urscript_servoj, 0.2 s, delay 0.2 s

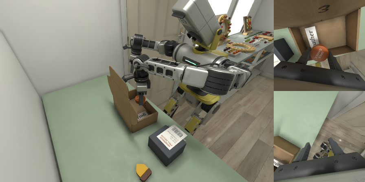R joints 75 73 -52 134 94 -112 106, 318 -296 138, 11 -11 -99, -73 -68 0, 62. L joints 108 10 -100 83 108 -86 42, 447 -8 125, 0 0 -100, -48 -88 0, 54. Torso joints 325. Base. Camera 745 424 580, -43 -67 -61, -85 53 1
servoj([1.3005, 1.2719, -0.9123, 2.3417, 1.6391, -1.9564, 1.8436]) # right
rq_move(111) # right
servoj([1.8868, 0.1802, -1.7434, 1.4494, 1.8907, -1.5007, 0.7265]) # left
rq_move(129) # left
set_torso([0.325])
set_base([0.000, 0.000, 0.0000])

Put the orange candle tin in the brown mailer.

servoj([1.8356, 0.0068, -1.7017, 1.2480, 1.8609, -1.5380, 0.4174]) # left
rq_move(152) # left
set_base([0.000, 0.000, -0.0001])
